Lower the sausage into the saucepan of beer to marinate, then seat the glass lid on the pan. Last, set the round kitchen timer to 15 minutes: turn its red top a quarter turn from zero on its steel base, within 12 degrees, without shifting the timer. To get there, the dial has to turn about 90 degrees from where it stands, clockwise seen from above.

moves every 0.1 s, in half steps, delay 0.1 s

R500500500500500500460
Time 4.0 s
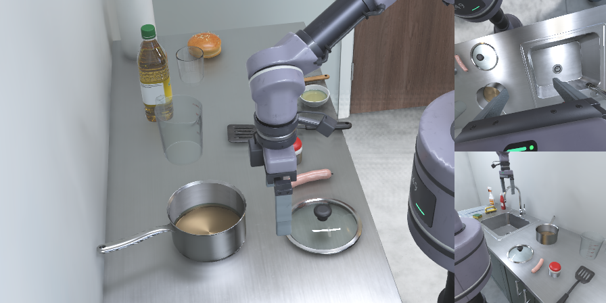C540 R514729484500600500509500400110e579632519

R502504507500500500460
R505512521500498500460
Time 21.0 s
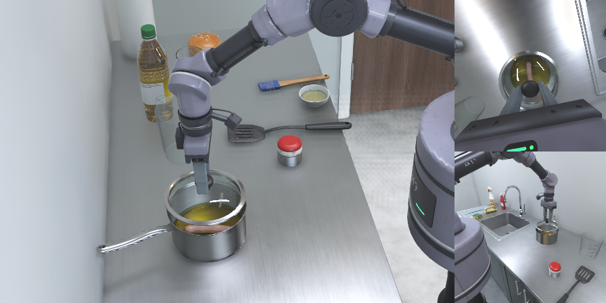C540 R477776552501600500494500400040e545667548

R500528500500500496500
R500524500
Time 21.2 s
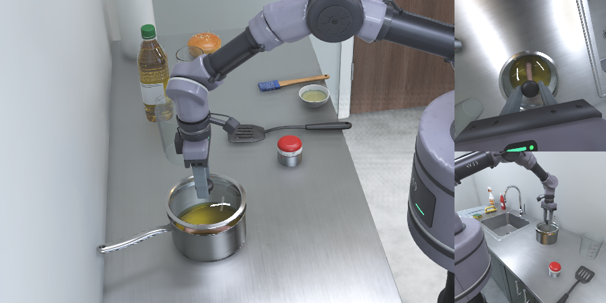C540 R477780552504600499494500400040e543670548

R500518500
R503510499
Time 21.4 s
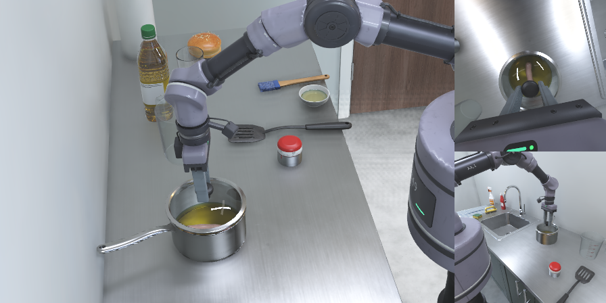C540 R477782552504600499494500400040e542672548

R502506501500500500530
hold
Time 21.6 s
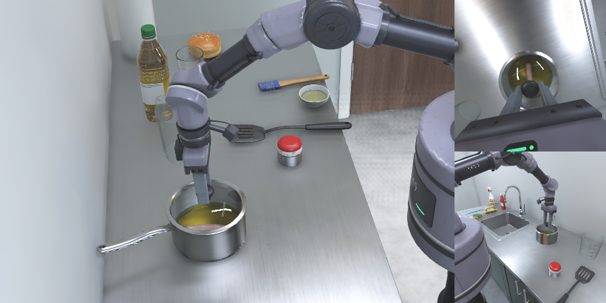C540 R477783552504600499494500400040e542673548

hold
hold
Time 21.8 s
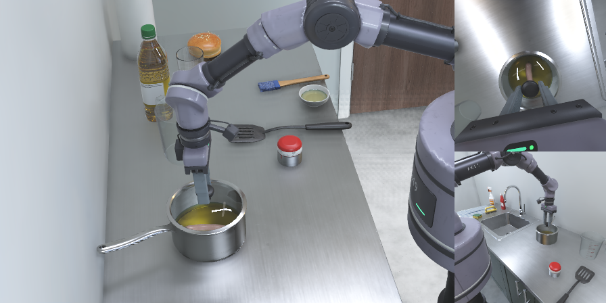C540 R477783552504600499494500400040e542673548

hold
hold
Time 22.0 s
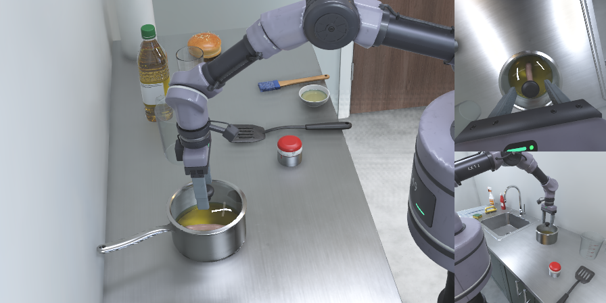C540 R477784552504600499494500400070e542673548

hold
hold
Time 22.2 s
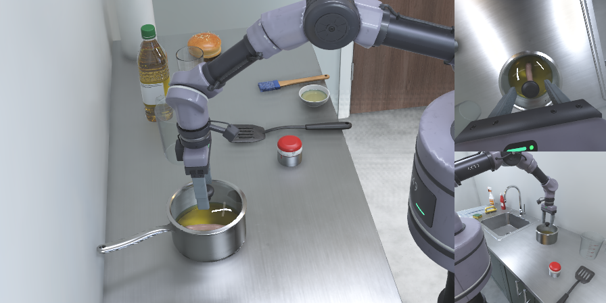C540 R477783552504600499494500400070e542673548

R500486500500500500516
R503470503
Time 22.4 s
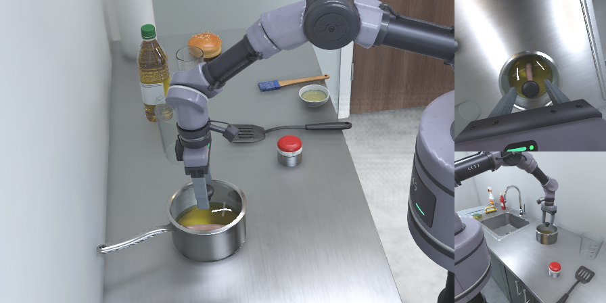C540 R477783552504600499494500400070e542673548

R517456522
R534452541
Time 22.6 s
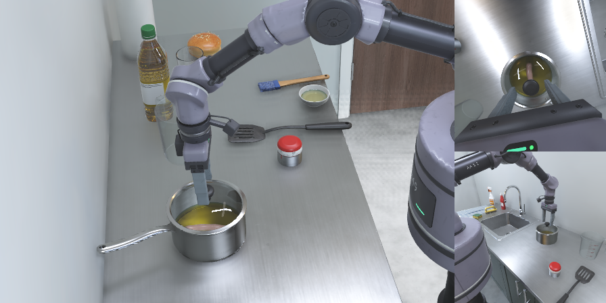C540 R478779553504600499494500400078e543671548

R547464561500500500500
R557482574500500500500
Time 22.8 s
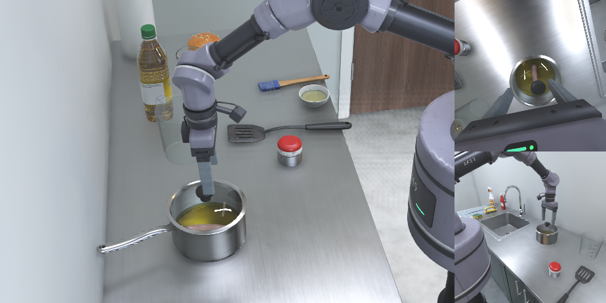C540 R481775557503600499494500400086e546665550

R562496578
R563502580500500500500
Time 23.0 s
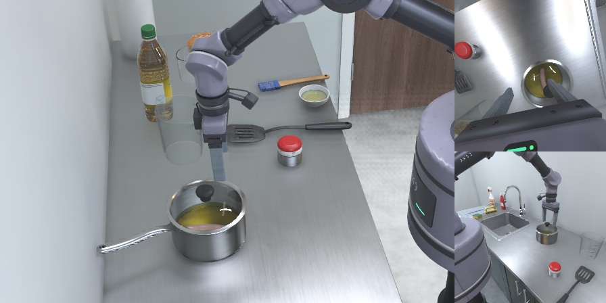C540 R488773567503600499494499400086e549659555

R563504580
R565506581
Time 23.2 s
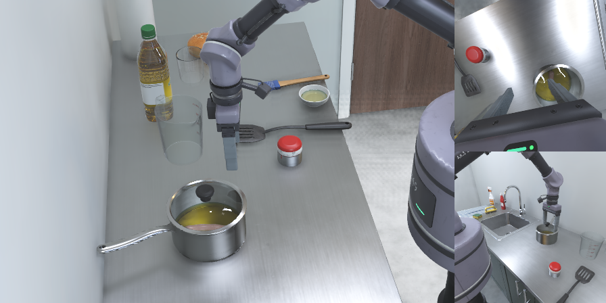C540 R495773575502600499495499400086e553655559

R563510580503500499500
R564516578
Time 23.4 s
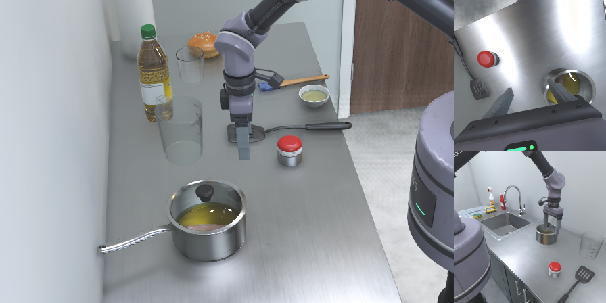C540 R502774584502600499495499400086e556652564

R562520578502502501500
R560526577
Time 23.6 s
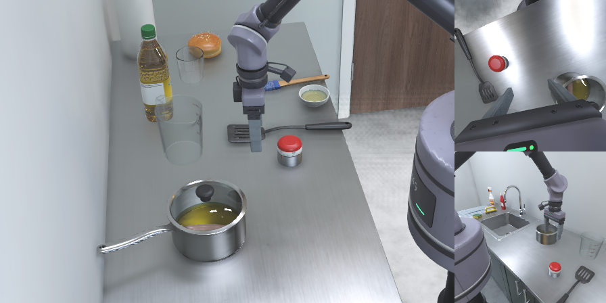C540 R507775590502600499495499400086e559651569

R559532574
R558540572502500501500
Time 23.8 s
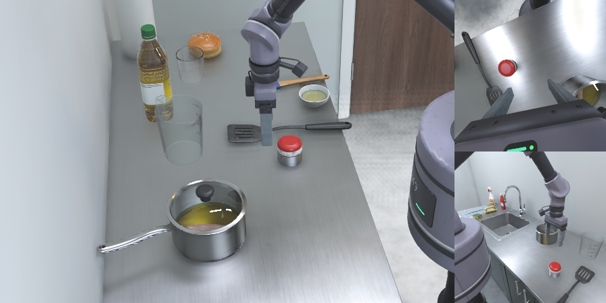C540 R513778598501600499494499400086e561651574

R552544565
R547542557
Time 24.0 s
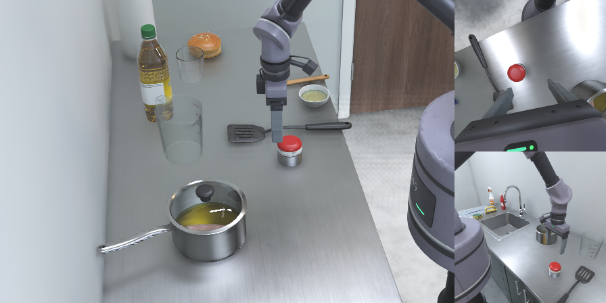C540 R521783608500600499494499400086e563652580

R534534541
R520522525
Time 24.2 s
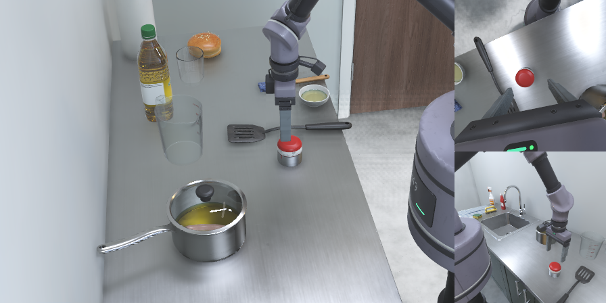C540 R526788614500600499494499400086e564655585

R508510512
hold
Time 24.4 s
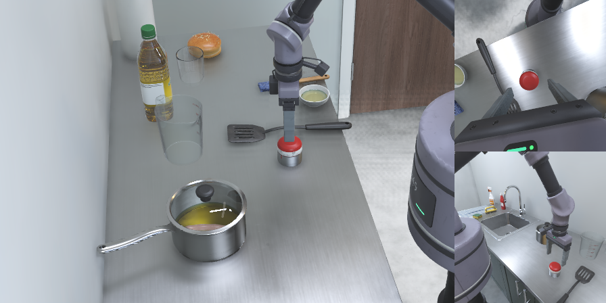C540 R527789616500600500494500400086e565657587

hold
hold
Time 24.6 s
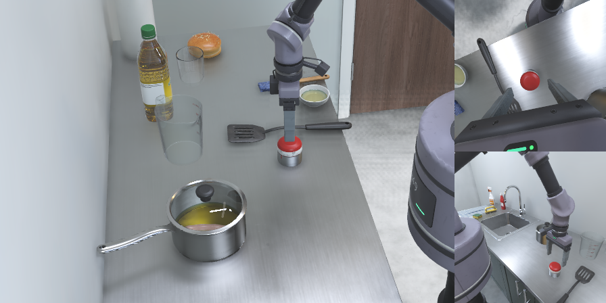C540 R527790616500600500494500400086e565657587

R500514500
R500530500
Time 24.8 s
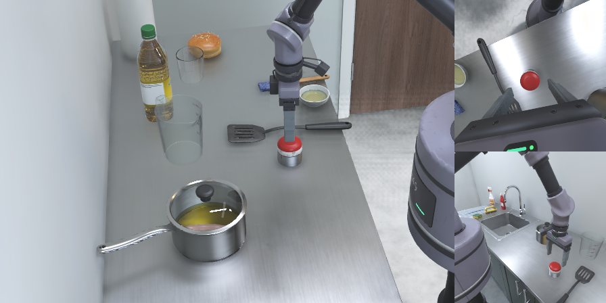C540 R527790616500600500494500400086e565657587

R500546500
R500552500
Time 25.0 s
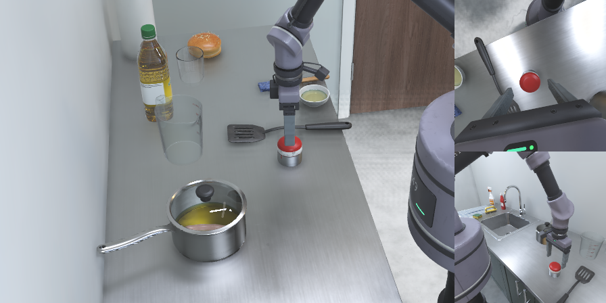C540 R527794616500600500494500400086e563659588

R500548500
R500538500
